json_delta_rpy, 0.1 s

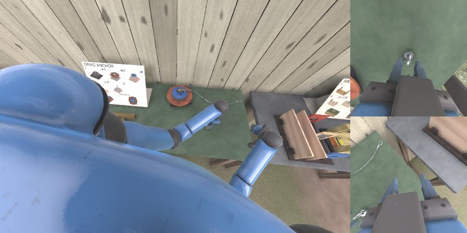R 565 -294 157, 64 -10 -76, -15 -99 0, 59. L 508 -23 73, 0 0 -100, -86 -52 0, 34. Base. Camera 87 30 831, 41 22 -88, 47 -88 0

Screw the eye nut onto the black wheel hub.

{"left": {"position": {"x": 0.0, "y": 0.4, "z": -6.8}}}
